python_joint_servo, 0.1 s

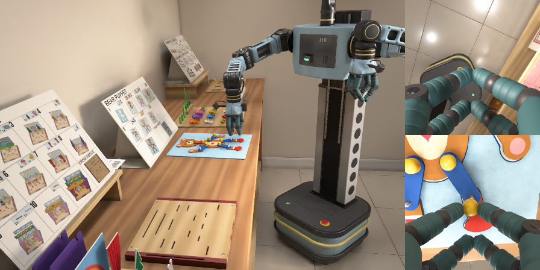R joints 76 9 -83 54 -102 85 9, 571 -49 830, -1 2 -100, -81 -59 0, 11, tips 19 -15 131, 19 12 131, -19 7 130, -19 -5 131. L joints 95 92 -77 128 -79 104 14, 340 354 1004, 0 0 -100, 91 -41 0, 0, tips 19 7 130, 19 -7 130, -19 -8 131, -19 5 130. Torso joints 653. Base. Camera 1426 964 1343, -52 -77 -37, -81 58 -7
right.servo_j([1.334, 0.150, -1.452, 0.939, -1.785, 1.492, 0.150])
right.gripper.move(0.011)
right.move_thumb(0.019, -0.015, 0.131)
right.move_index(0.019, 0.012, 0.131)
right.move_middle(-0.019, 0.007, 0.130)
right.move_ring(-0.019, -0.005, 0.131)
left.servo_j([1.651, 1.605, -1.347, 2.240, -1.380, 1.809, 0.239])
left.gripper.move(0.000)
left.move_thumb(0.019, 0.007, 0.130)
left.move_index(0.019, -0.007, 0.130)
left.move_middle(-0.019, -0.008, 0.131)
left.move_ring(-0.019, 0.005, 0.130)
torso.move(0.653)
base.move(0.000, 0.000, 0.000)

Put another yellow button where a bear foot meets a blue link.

right.servo_j([1.323, 0.149, -1.457, 0.932, -1.790, 1.477, 0.145])
right.gripper.move(0.000)
right.move_thumb(0.019, -0.010, 0.129)
right.move_index(0.019, 0.004, 0.128)
right.move_middle(-0.019, 0.003, 0.128)
right.move_ring(-0.019, 0.000, 0.128)
left.move_thumb(0.019, 0.005, 0.130)
left.move_index(0.019, -0.003, 0.129)
left.move_middle(-0.019, -0.005, 0.129)
left.move_ring(-0.019, 0.001, 0.128)
